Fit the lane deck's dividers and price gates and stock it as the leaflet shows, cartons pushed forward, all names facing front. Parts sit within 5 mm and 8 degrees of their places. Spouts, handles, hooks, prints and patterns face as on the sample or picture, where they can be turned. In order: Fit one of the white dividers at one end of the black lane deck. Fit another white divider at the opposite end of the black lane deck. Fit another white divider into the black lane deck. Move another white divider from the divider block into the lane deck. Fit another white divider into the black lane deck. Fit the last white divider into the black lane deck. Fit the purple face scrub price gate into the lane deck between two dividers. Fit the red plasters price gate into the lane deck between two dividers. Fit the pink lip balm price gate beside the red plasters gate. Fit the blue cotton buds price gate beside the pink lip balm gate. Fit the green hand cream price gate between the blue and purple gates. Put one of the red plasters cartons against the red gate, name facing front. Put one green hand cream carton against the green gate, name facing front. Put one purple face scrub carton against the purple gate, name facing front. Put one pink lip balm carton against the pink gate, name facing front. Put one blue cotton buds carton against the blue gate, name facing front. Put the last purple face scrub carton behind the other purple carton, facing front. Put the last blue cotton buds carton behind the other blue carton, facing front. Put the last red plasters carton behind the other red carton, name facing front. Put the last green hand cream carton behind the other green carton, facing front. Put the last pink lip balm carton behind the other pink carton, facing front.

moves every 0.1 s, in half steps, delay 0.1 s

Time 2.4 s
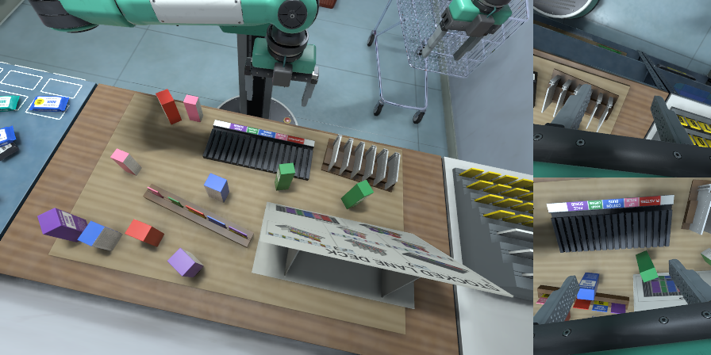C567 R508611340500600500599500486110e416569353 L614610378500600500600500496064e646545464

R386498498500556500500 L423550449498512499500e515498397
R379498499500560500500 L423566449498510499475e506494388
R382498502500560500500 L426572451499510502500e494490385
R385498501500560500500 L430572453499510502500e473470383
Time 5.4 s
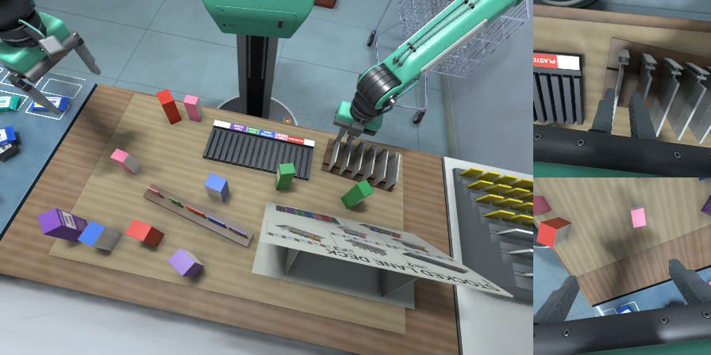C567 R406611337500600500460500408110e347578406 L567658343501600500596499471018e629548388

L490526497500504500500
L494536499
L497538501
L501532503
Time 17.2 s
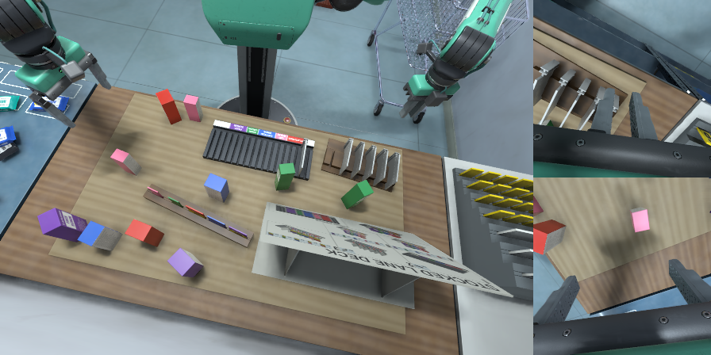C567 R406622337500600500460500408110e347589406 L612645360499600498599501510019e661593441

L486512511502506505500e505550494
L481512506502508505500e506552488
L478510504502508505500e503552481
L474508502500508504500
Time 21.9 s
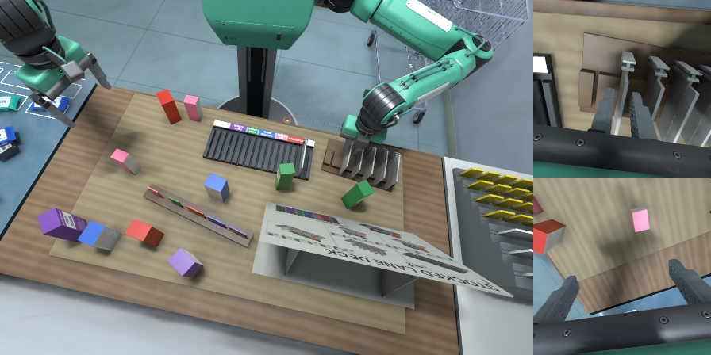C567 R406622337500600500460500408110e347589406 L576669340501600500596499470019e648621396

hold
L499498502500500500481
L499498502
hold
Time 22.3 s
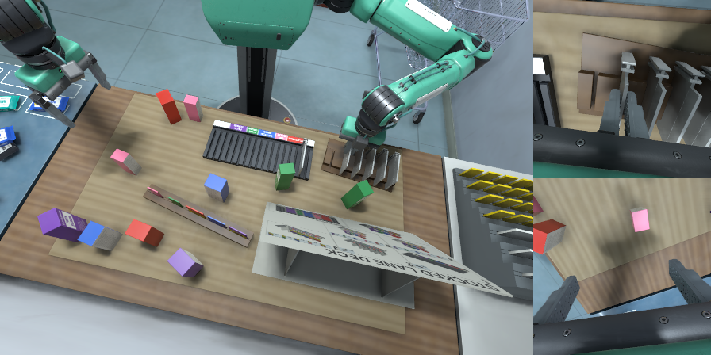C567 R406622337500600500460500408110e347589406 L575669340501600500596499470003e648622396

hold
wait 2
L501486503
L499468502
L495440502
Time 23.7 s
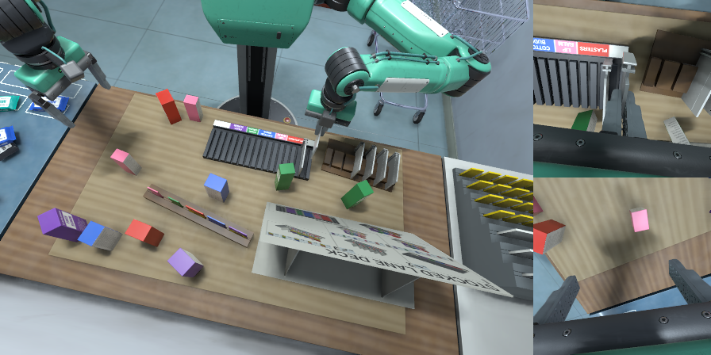C567 R406623337500600500460500408110e347589406 L540649344502600500596498474003e623611366

L369498518499496502500e389488427
L368500520e379500433
L370498516499496502500e380496445
L368512516
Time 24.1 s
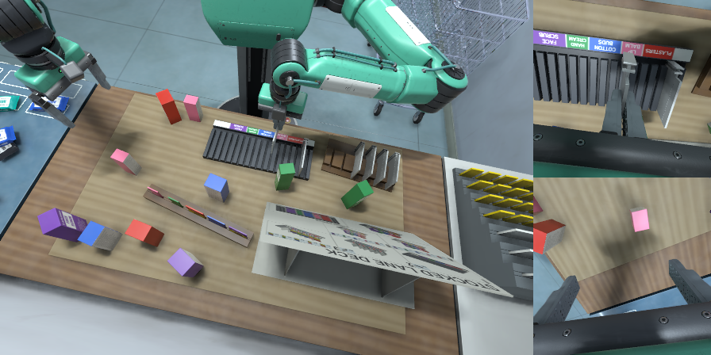C567 R406622337500600500460500408110e347589406 L510649347502600500597498476003e597609351

L373528516499496502500
L389552515
L405566514501498503500
L439552509
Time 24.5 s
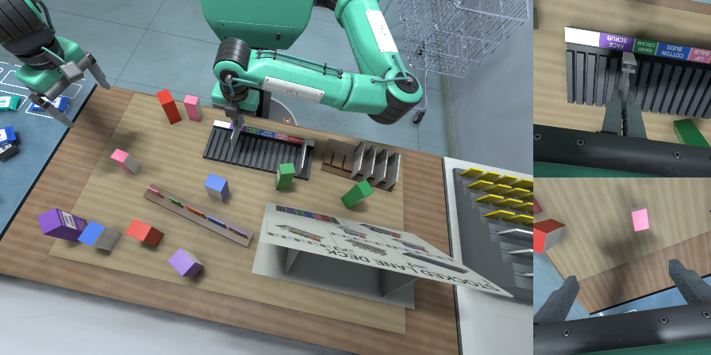C567 R405622337500600500460500408110e347589406 L484658350502600500598498479003e572614345

L471530503
L492512503
hold
hold
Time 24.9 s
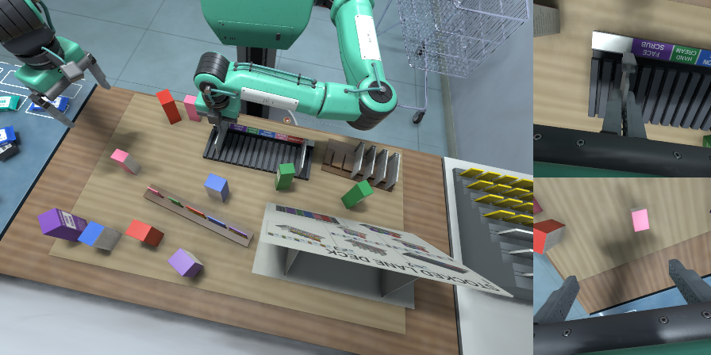C567 R406622337500600500460500408110e347589406 L477664350501600500598499479003e568617345

hold
L504498497500498500500
L505496496
L505496494497498501500
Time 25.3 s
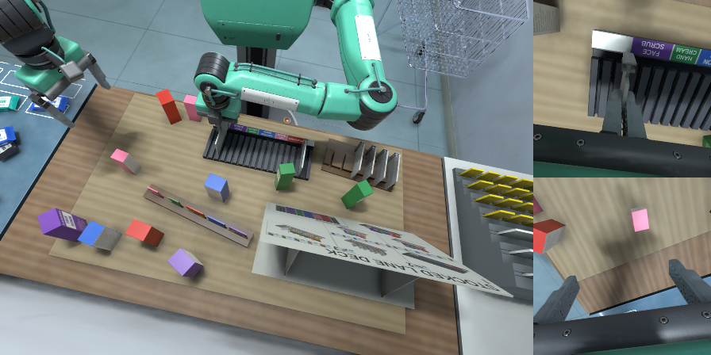C567 R406622337500600500460500408110e347589406 L477664350501600500598499480003e568617345

L506498492497496501500
hold
L503498499
hold
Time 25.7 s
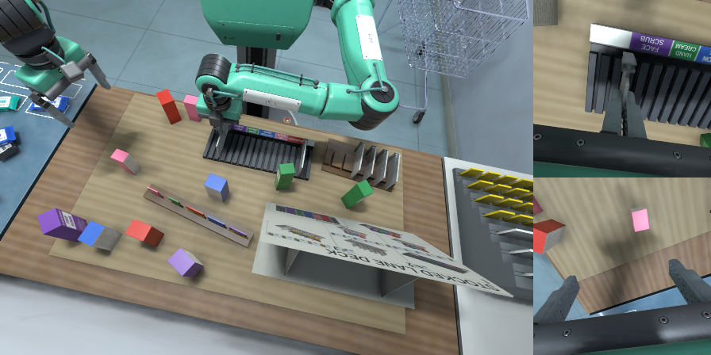C567 R406622337500600500460500408110e347589406 L478664348501600499598499482003e569617345

hold
L503504504
L503512504
L503516504502500501500
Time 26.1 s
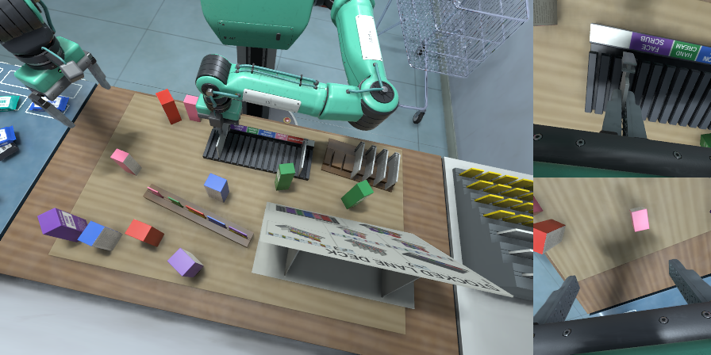C567 R406622337500600500460500408110e347589406 L478665348501600499598499482003e569617345

L502516501
L502516501
L501516503
L501518503
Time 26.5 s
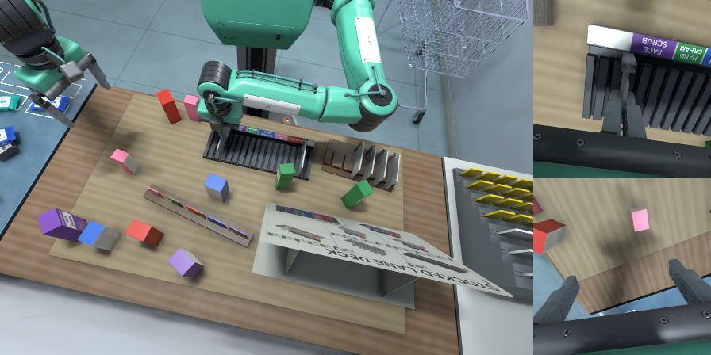C567 R406622337500600500460500408110e347589406 L478668348500600500598500482003e569620346

L502520501
hold
hold
hold
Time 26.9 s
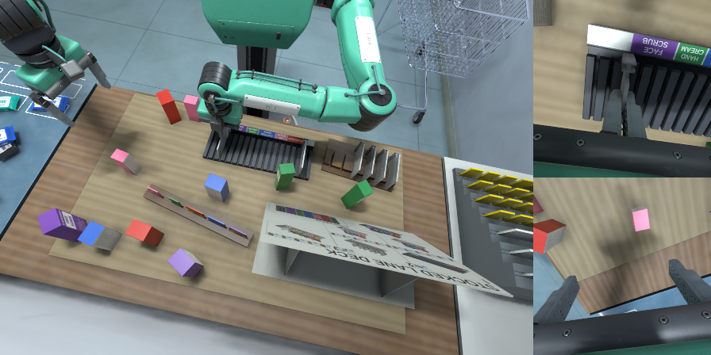C567 R406622337500600500460500408110e347589406 L478668348500600500598500482003e569620346

hold
L504510502e500500500
L504502502500500500516e503494499
L504500502
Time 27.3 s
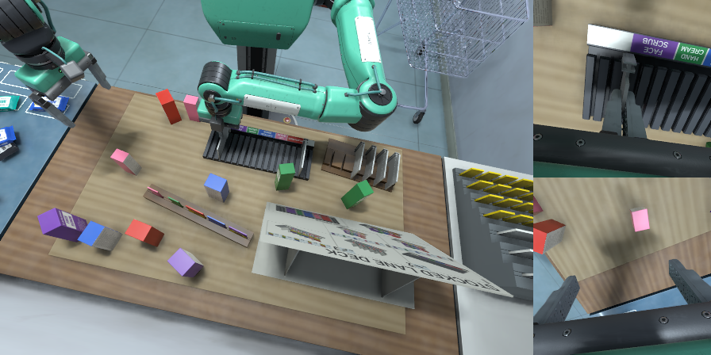C567 R406623337500600500460500408110e347589406 L478669348500600500598500482013e570619346

L501496503
hold
hold
hold
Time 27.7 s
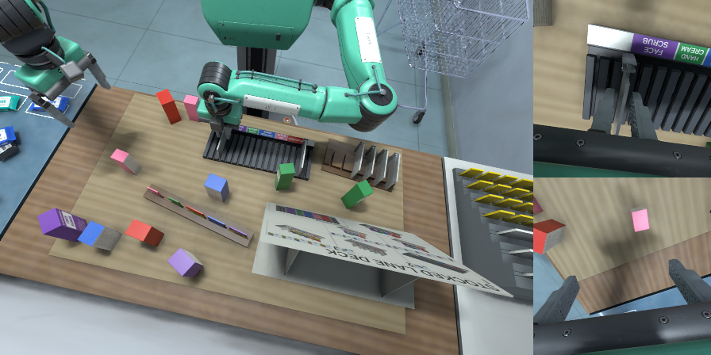C567 R406622337500600500460500408110e347589406 L478668349500600500598500482019e569619346

hold
L504488502
L504474502
L502456501
L504444502
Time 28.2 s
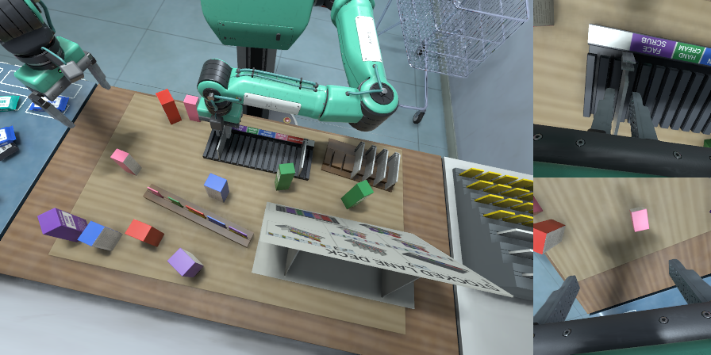C567 R406622337500600500460500408110e347589406 L478665348500600500598500482019e569616345

L515458501
L534478499500502500500
L566492494
L598498489500504500500
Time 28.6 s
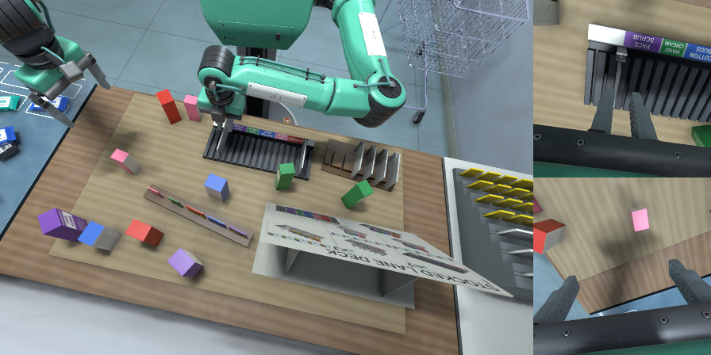C567 R405622337500600500460500408110e347589406 L483657348500600500598500481019e577613346

L614500489500504500500
L621498488500504500500e613496533
L623498489500504500500
L623498489501504498500
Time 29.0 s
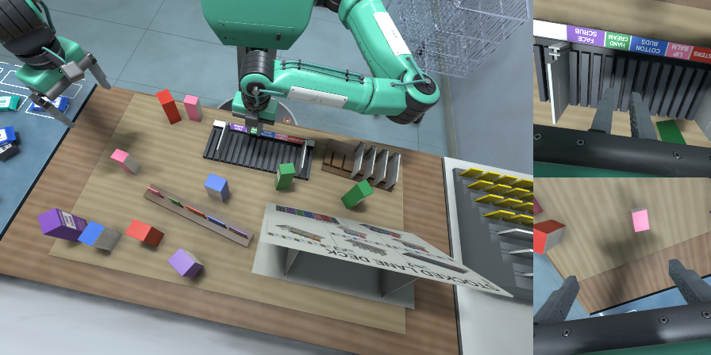C567 R406622337500600500460500408110e347589406 L508657345500600499598500478019e602613353

L623500489501504498500
L621500488
L621498488498504499500
L621498488e591492576
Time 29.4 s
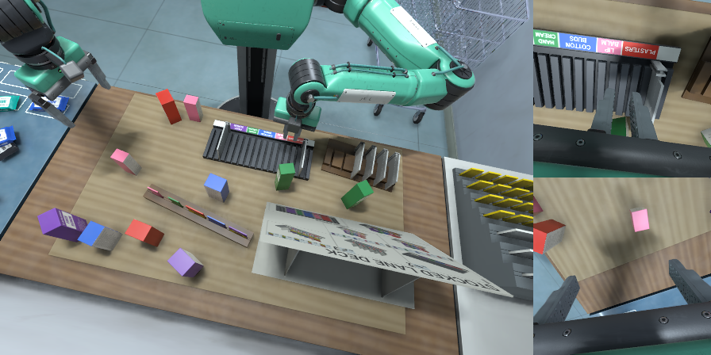C567 R406622337500600500460500408110e347589406 L534657343500600500597500476019e625614368

L621500488501504498500e585490580
L619502487501504498500e577496582
L622502486501504498500e566496581
L619502487e558494579
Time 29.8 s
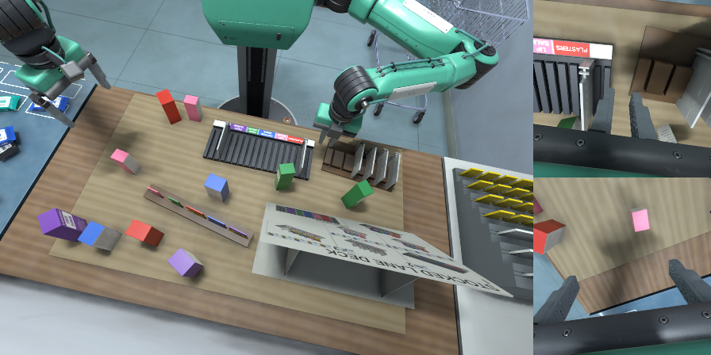C567 R406622337500600500460500408110e347589406 L561657340500600500596500472019e643612387

L604502490498504499500
L586502490
L554502496
L526500498501500498500
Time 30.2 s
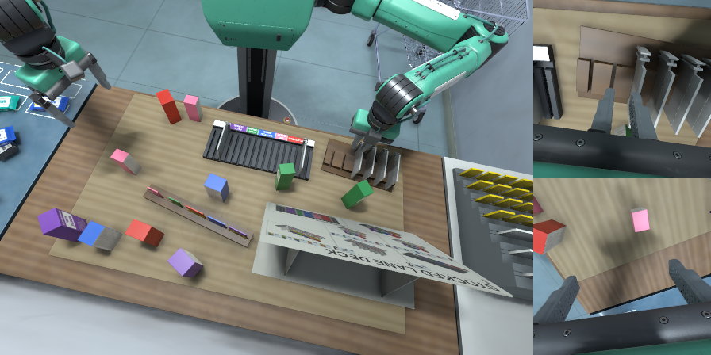C567 R406622337500600500460500408110e347590406 L582658338500600499595499470019e651612400

L509498500
hold
hold
L499498502
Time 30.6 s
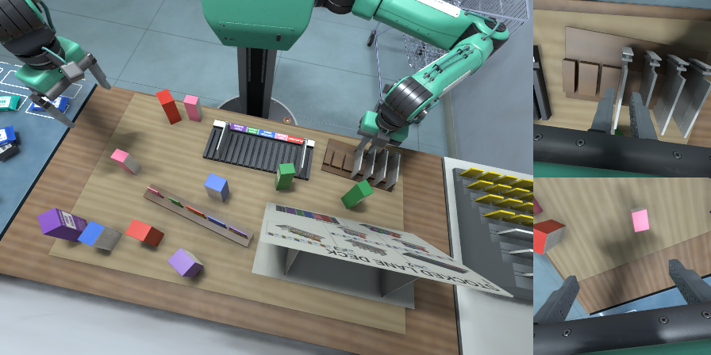C567 R406622337500600500460500408110e347590406 L584658338501600500595499470019e651612400

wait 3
L499498502
hold
hold
L501512503
L500528504
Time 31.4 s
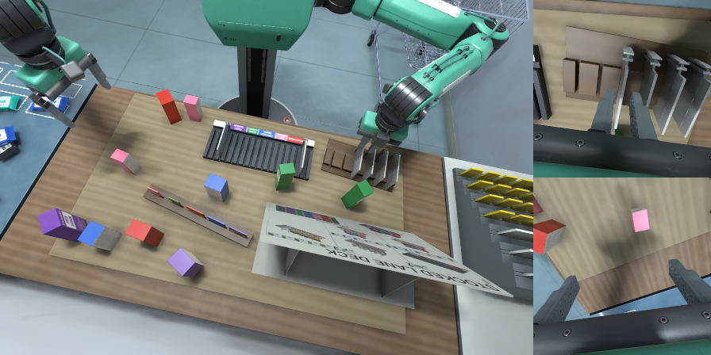C567 R406622337500600500460500408110e347590406 L584658337501600500595499470019e651612400

L500544504
L501550503499498502500
L501534503
L501510503500500500500
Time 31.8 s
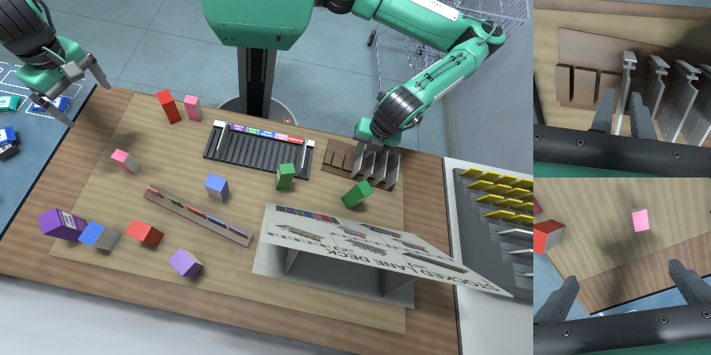C567 R406622337500600500460500408110e347590406 L584668338501600500596499471019e651615401

hold
L499498502500500500481
hold
hold
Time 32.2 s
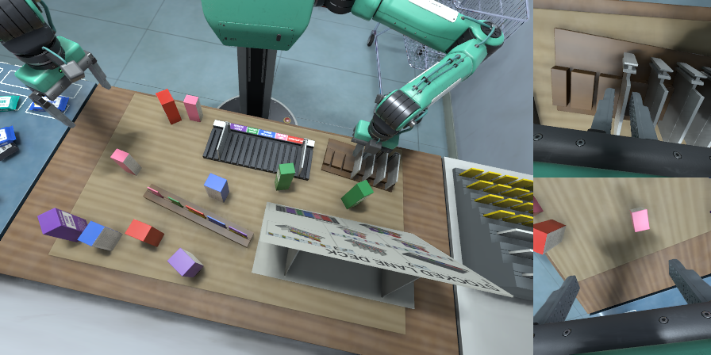C567 R406622337500600500460500408110e347590406 L584669338501600500596499471003e651615401

hold
hold
hold
L502488501
L501472503
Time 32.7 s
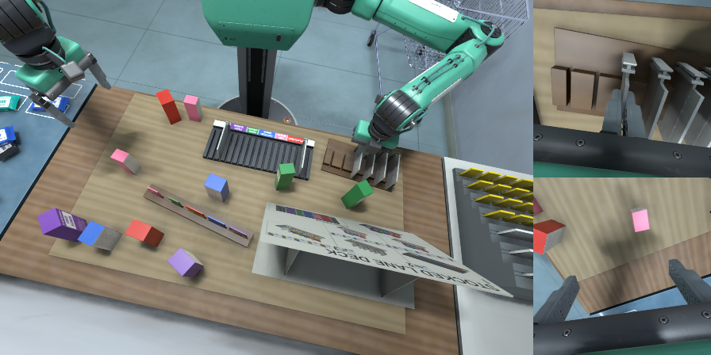C567 R406622337500600500460500408110e347590406 L584669338501600500596499471003e651615401

L496442503e496482491
L487418504e491474482
L456422507e480474460
L424440508500498500500
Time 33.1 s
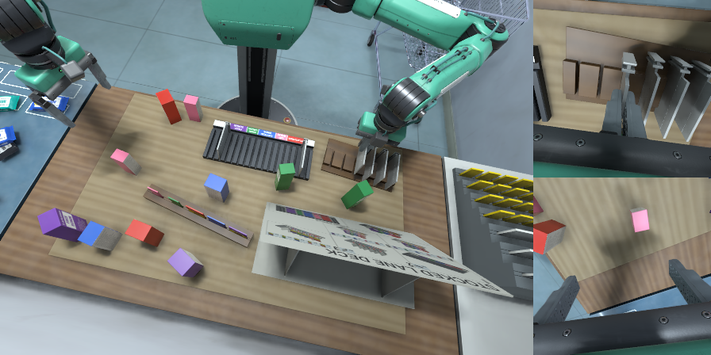C567 R406622337500600500460500408110e347589406 L582655338500600499596500471003e650610397

L398464511500496500500
L380484515500496500500
L373498516500496500500
L371498515500496500500
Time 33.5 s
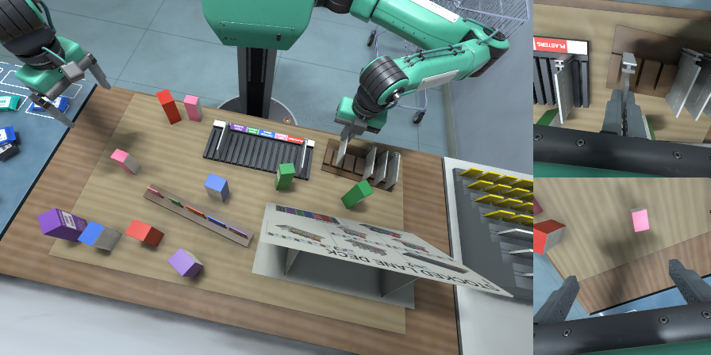C567 R406622337500600500460500408110e347590406 L558649340501600500596499474003e637609379

L373498516499496502500e410496413
L372498517499496502500e401494418
L375498517499496502500e399498426
L376502515499496502500e389502432
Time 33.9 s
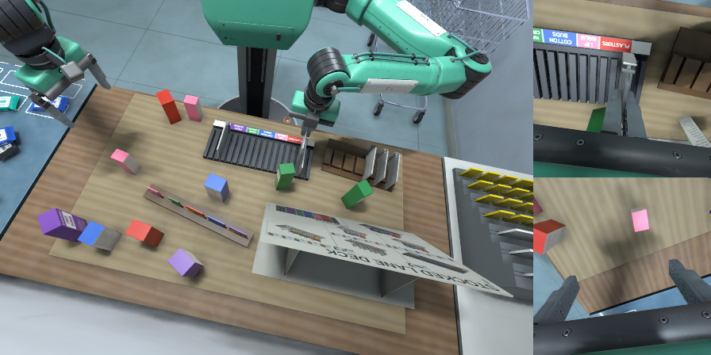C567 R406622337500600500460500408110e347589406 L530649343501600500597499477003e615608360

L376516513499496502500e384506441
L378532514499496502500e386514450
L393550515501496503500e401530465
L413562512499496502500e418534476
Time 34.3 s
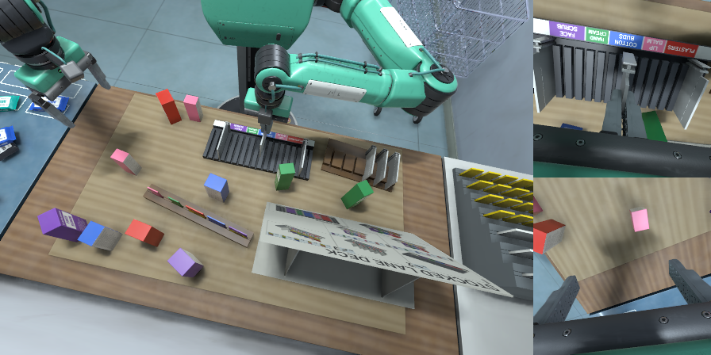C567 R406622337500600500460500408110e347589406 L503654345501600499598499480003e591611349

L444552507
L473528504
L492510503
hold
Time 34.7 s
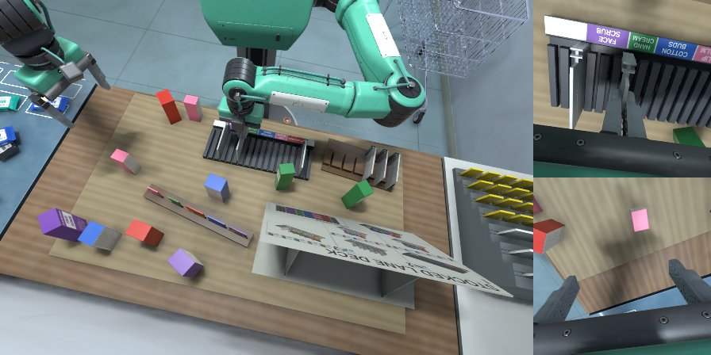C567 R406622337500600500460500408110e347590406 L492664346501600499598499481003e583615347

hold
hold
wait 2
L504498502
L505498503
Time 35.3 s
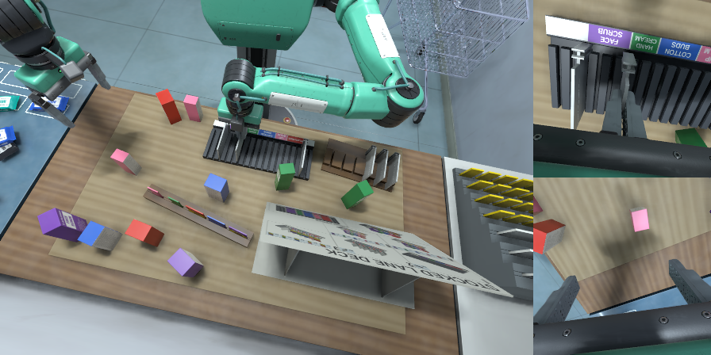C567 R406622337500600500460500408110e347590406 L492664346501600499598499481003e583615347

hold
hold
hold
L502506501502498501500
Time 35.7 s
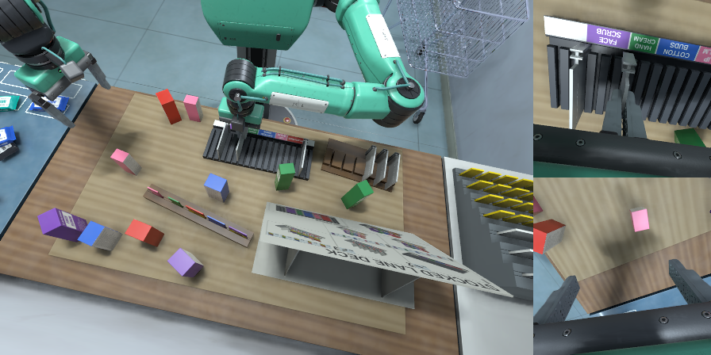C567 R406622337500600500460500408110e347590406 L492664346501600499598499481003e584615347

L502512501
L502514501
L502514501
L502516501
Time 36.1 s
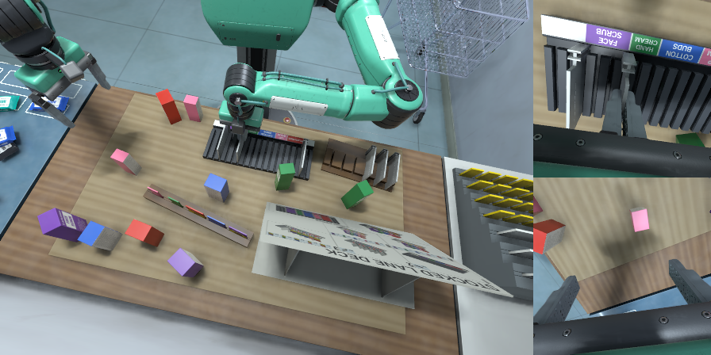C567 R406622337500600500460500408110e347590406 L492667346500600500598500482003e584617348

L502516501
L502518501
L502520501
L502522501
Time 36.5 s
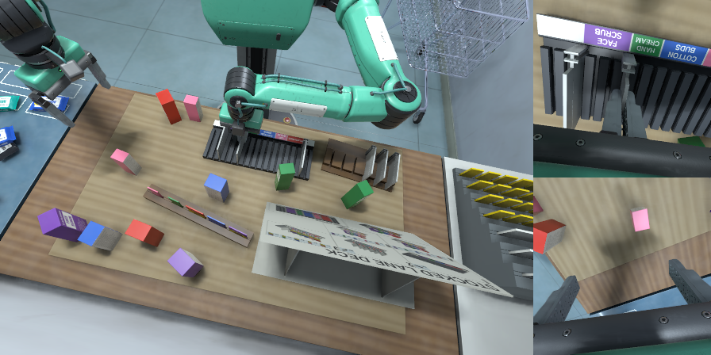C567 R406622337500600500460500408110e347589406 L492668346500600500598500482003e584618348

hold
hold
L504510502
L504502502500500500516
L504498502
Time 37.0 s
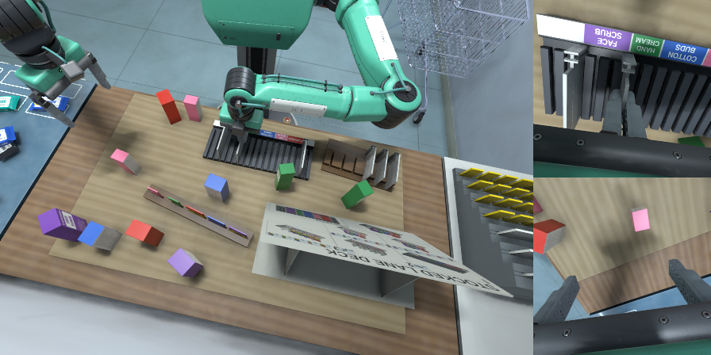C567 R406623337500600500460500408110e347590406 L492668346500600500598500482005e584619348

hold
hold
hold
hold
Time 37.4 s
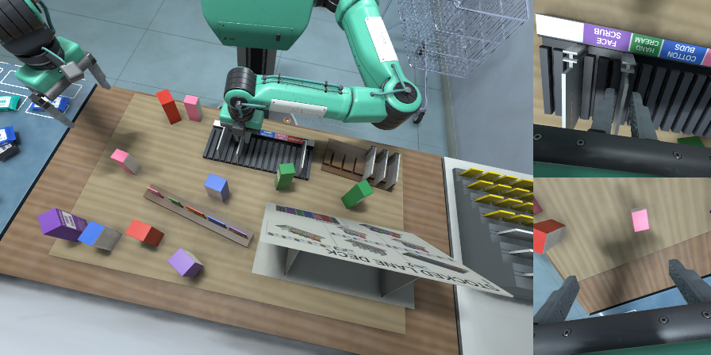C567 R406622337500600500460500408110e347590406 L492668346500600500598500482019e584618348

hold
L501486503
L501470503
L501452503
